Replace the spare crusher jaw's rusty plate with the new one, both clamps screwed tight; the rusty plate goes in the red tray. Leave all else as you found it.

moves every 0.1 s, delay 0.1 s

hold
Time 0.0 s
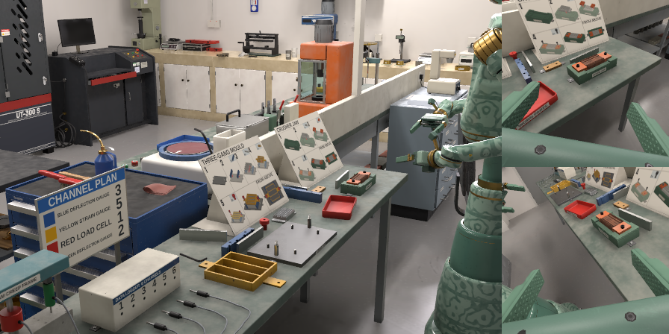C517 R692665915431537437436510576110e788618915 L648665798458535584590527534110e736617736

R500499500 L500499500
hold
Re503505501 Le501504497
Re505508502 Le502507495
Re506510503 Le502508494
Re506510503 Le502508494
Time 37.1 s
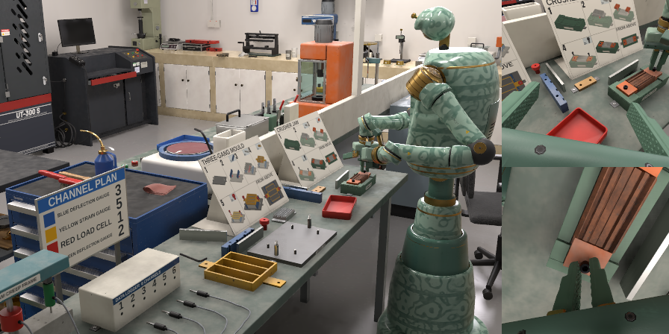C517 R626703894500600500406500467012e687649933 L600665811457535583590527535110e691637738

R500499500501444500500
R500499500501444500500
R500499500500445499500e497495504
R501498500500445499500
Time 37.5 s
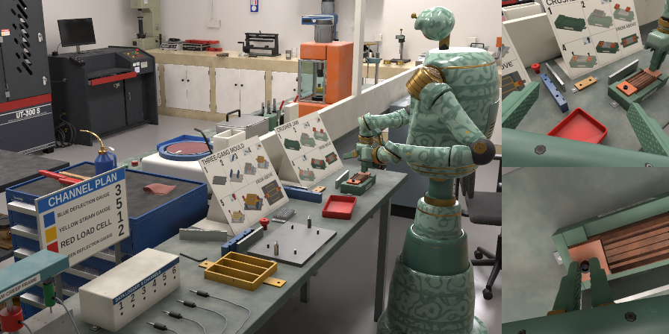C517 R626703894500600500461500408012e685647935 L600665811457535583590527535110e691637738

R501498500501445500500
R500498500501444500500
R500498500501444500500
R500498500500445500500
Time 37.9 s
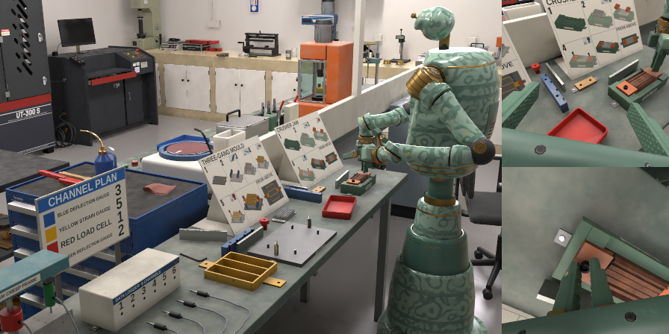C517 R626703894500600500542500409012e684644937 L600665811457535583590527535110e691637738

R500498500500445500500
R500498501501445500500
R500497501501444500500e498497503
R500497500500444500500
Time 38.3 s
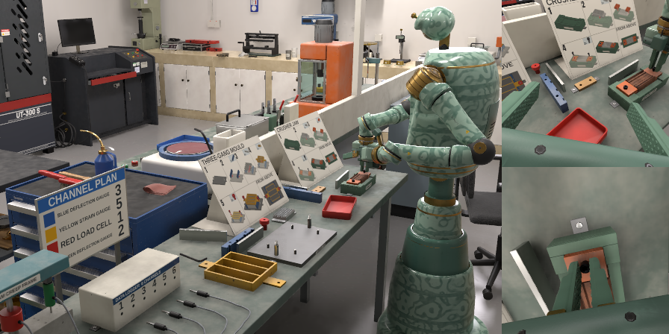C517 R626703894500600500596500471012e682642939 L600665811457535583590527535110e691637738

R500499500500445500500
R500500500500445500500
R501500500500448500500
R501500500500468500500
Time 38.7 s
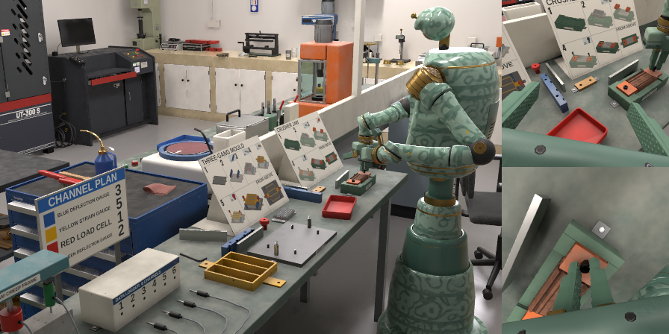C517 R626703894500600500584500555012e681640940 L600665811457535583590527535110e691637738

R500499500500489500500
hold
hold
R500500499500516501540
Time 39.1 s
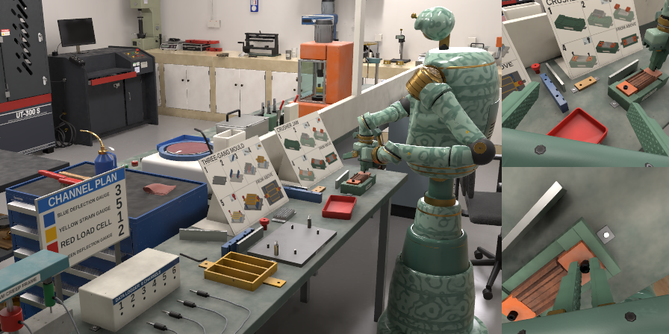C517 R626702894500600500582500558012e681640941 L600665811457535583590527535110e691637738

R500500499500531501540
R499500499500537500534
R499500498500538500500
R500500498500538500500
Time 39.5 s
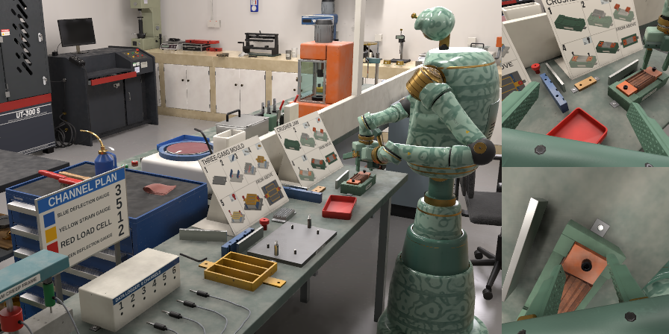C517 R625702893500600500600500510052e681641940 L600665811457535583590527535110e691637738

R500500498499538500500
R499501498499537500500
R499503499500534500500e502506494
R500507499500521500500
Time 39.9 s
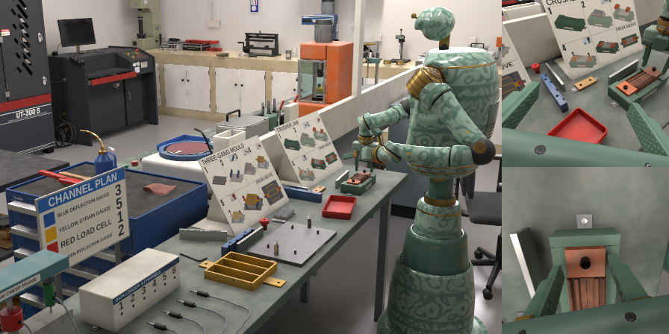C517 R625703893500600500590500456066e682643938 L600665811457535583590527535110e691637738

R500511499
R500508500
hold
hold
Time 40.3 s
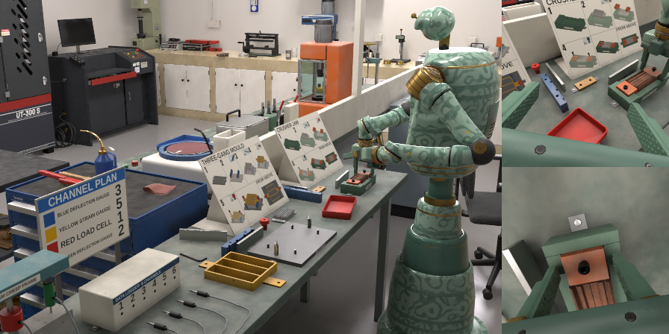C517 R625706892500600500587500451066e682644937 L600665811457535583590527535110e691637738

hold
R500500500500500500460
R500500500500500500460
R500500500500500500460
R501500500500500500490
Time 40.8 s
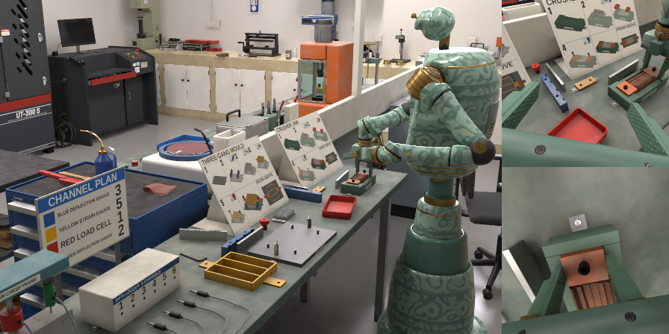C517 R625706892500600500587500451050e682644937 L600665811457535583590527535110e691637738

R501495500500500500490
R500486500500500500490
R503481508
R511481520
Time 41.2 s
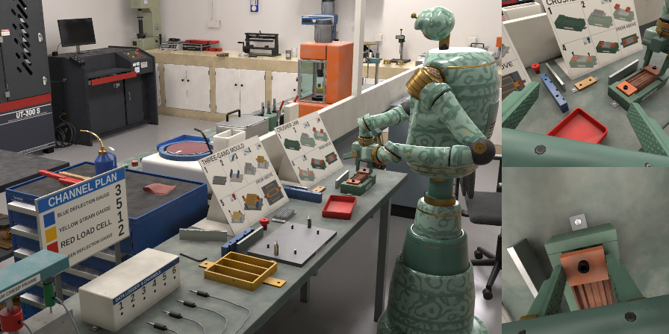C517 R626701895499600500587500451050e683642939 L600665811457535583590527535110e691637738

R518486532
R522493540
R522505539
R518518531
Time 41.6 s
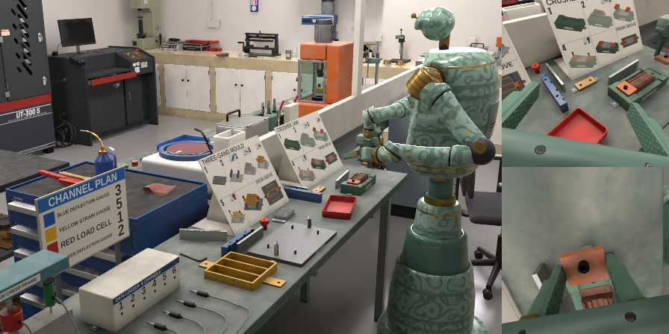C517 R635701911500600499587500451050e695637949 L600665812457535583590527535110e691637738

R511529520
R504535509
R501531502
R500521499
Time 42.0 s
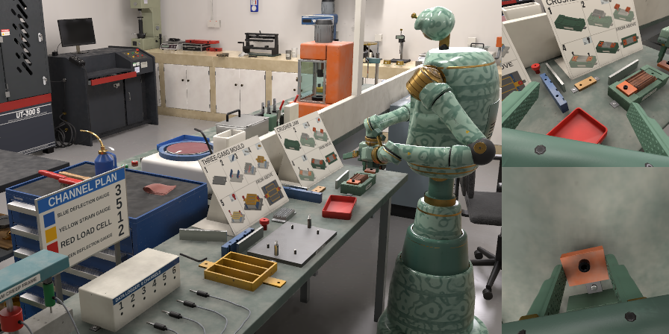C517 R637714914500600500587500451050e700641948 L600665811457535583590527535110e691637738

R500511499
hold
hold
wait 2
R500500500500500500516
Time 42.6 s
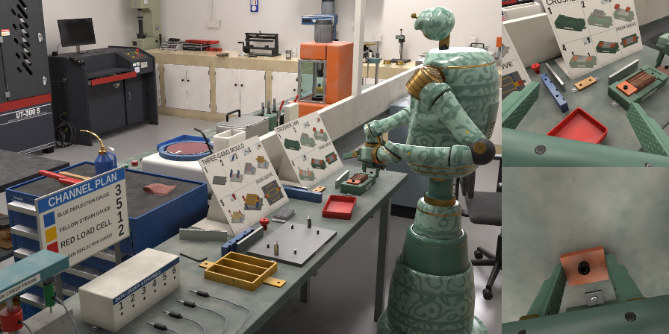C517 R637716914500600500587500451050e700642947 L600665811457535583590527535110e691637738

hold
hold
hold
R500497500
R500483500
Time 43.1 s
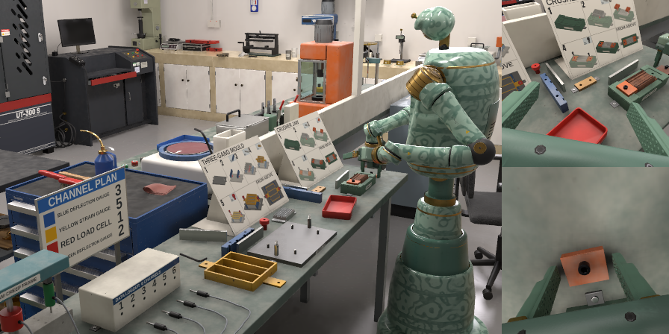C517 R637716914500600500587500451066e700642947 L600665811457535583590527535110e691637738

R501469502501498500500
R507465509503490502500
R514468518505479504500
R520474527508470505500
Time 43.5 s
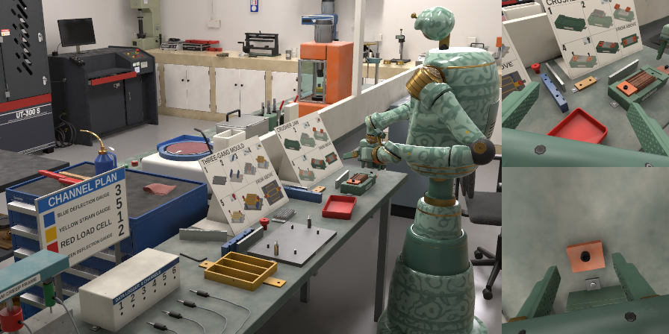C517 R640702918496600503594505465066e704635953 L600665811457535583590527535110e691637738

R524479532511464506500
R525481533513462505500
R525481533514462504500
R525480534515463503500
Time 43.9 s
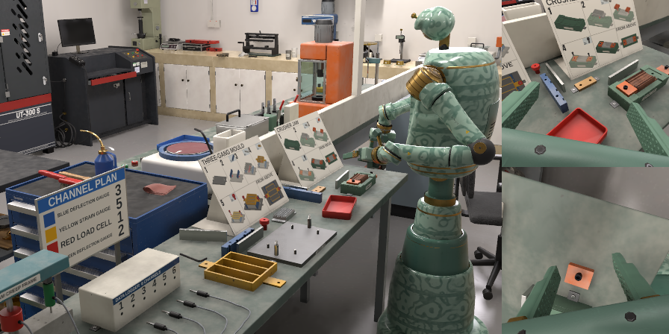C517 R649694930485598514598514514066e720624961 L600665811457535583590527535110e691637738

R526480534516463501500
R526480534518464500500
R523482531518467500500
R514489518512479500500
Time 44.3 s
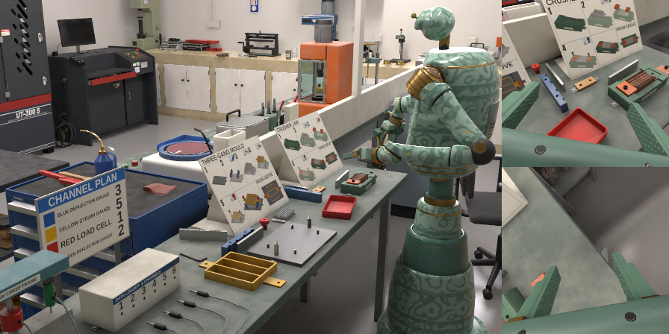C517 R661686945472592526576505565066e737607964 L600665811457535583590527535110e691637738

R505496506
hold
hold
hold
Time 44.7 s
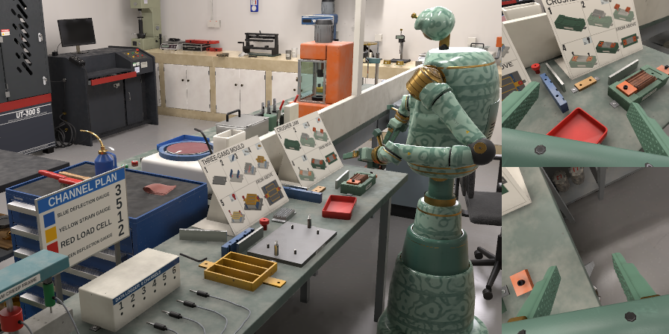C517 R663684948468590528567500574066e739605964 L600665811457535583590527535110e691637738

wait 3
R500500500
hold
R500500500
hold
hold
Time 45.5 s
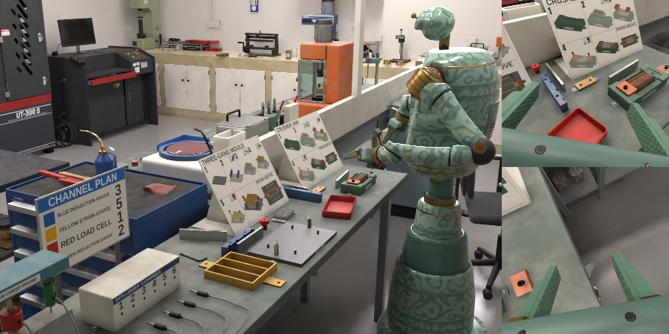C517 R663684948468590529567500574066e739606964 L600665811457535583590527535110e691637738

L500500502500501501500
L501500505499503504500
L502501509498506506500
L503501513497508509500
L503502517496510512500
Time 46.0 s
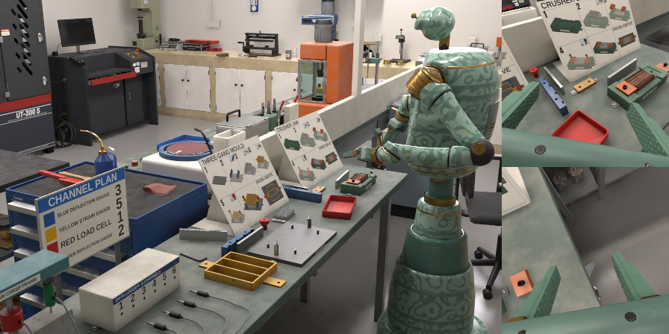C517 R663684948468590529567500574066e739606964 L601665814460534585590534528110e689639739

L504501520496512514500
L506501523496514517500
L507501527496516520500e488515510
L509501530495518523500e486517512
